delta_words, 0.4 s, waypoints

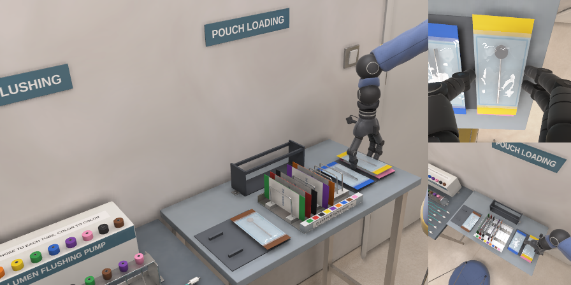R 516 827 1475, 1 100 0, 83 -1 56, 85, tips 0 -55 177, 15 53 178, -15 53 178. Base. Camera 859, -3 44 90, 100 6 0

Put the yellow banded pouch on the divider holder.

R up 25 away 1 close 16t500504500i500498500m500498500 B500500500
